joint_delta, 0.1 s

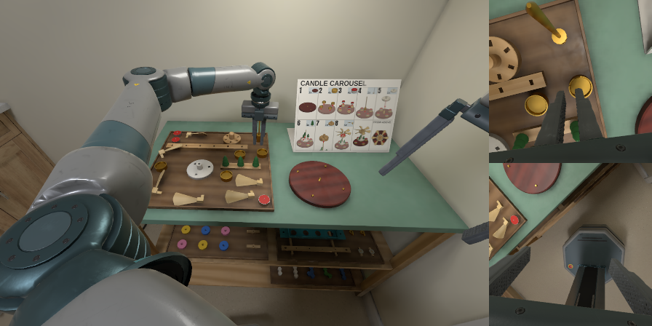R joints 99 29 -65 115 -65 97 -76, 453 -45 310, -10 25 -96, -20 -95 -22, 128. L joints 91 55 -93 85 -90 87 -118, 656 432 78, 0 0 -100, 53 -85 0, 17. Torso joints 657. Base. Head 40 43. Camera 119 55 568, 56 47 -68, 64 -77 0

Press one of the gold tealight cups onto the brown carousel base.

L499500500499500499499500 B500500500
